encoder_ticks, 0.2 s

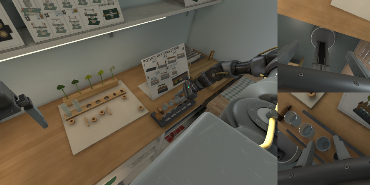R joints 90 93 -130 92 -24 24 -132, 374 -587 998, 41 41 -81, 72 -70 1, 44. L joints 145 11 -113 121 -51 40 -157, 380 75 1348, 0 0 -100, 0 -100 0, 110. Torso joints 920. Base. Head -40 46. Camera 112 -52 1617, 53 -45 -72, -64 -77 0
3074,3103,571,3089,1772,2322,546,44,3699,2178,762,3430,1471,2508,265,110,920,0,0,2048,1593,2572

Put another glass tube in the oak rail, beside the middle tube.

3084,3124,598,3098,1727,2323,531,44,3700,2179,763,3432,1471,2508,266,110,920,0,0,2048,1593,2572
